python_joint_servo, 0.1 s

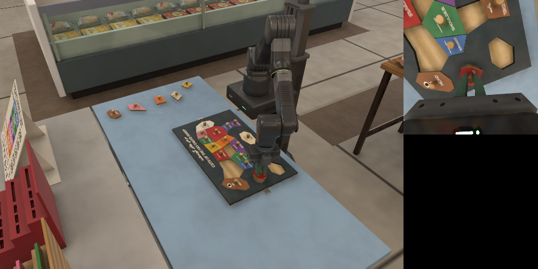R joints -61 56 63 0 61 -8, 414 515 49, 0 -1 -100, -94 35 0, 13. Torso joints 430. Base. Camera 1014 1163 945, -36 -68 -64, -88 48 -1
arm.servo_j([-1.072, 0.981, 1.093, 0.001, 1.072, -0.143])
arm.gripper.move(0.013)
torso.move(0.430)
base.move(0.000, 0.000, 0.000)

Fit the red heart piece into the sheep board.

arm.servo_j([-1.075, 0.984, 1.099, -0.008, 1.059, -0.136])
arm.gripper.move(0.000)
